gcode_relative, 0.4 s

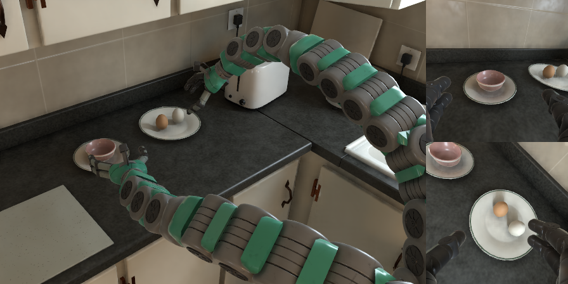R 813 -579 153, 65 9 -76, 44 -85 28, 82, tips 0 -50 146, 12 48 147, -12 48 147. L 869 -251 120, 74 -64 -22, -65 -76 2, 120, tips 0 69 146, 12 -68 146, -12 -68 146. Camera 280 511 837, 31 -76 -57, -91 -41 5

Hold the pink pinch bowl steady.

T1 G91 G1 X42.2 Y-3.6 Z-35.8 A-2.8 B3.1 C0.5 S82.0
T2 G91 G1 X41.7 Y-33.6 Z-32.1 A-0.1 B-1.4 C5.5 S119.7
